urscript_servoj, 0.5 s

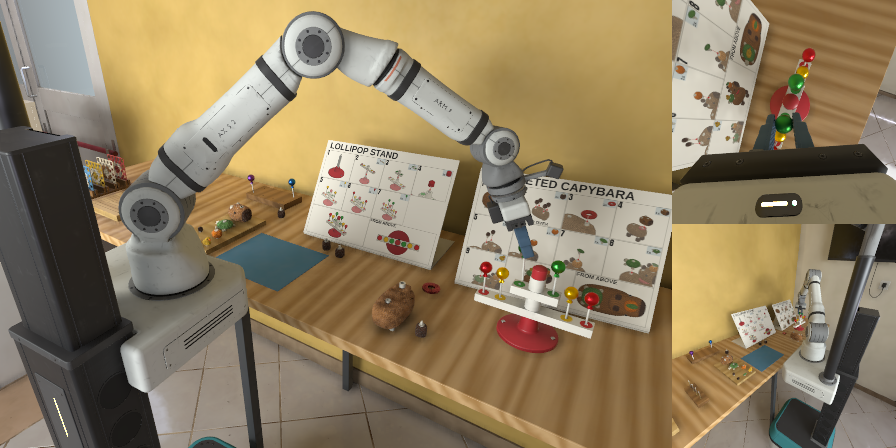R joints 57 42 82 -9 33 20, 426 -607 200, 14 -37 -92, -94 -33 -1, 23. Torso joints 558. Base. Camera -457 -675 631, 79 45 -43, 49 -87 -1
servoj([1.0006, 0.7275, 1.4395, -0.1589, 0.5781, 0.3504])
rq_move(201)
set_torso([0.558])
set_base([0.000, 0.000, 0.0000])

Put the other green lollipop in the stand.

servoj([1.0111, 0.7502, 1.4074, -0.0874, 0.6177, 0.2910])
rq_move(255)
set_base([0.000, 0.000, 0.0001])
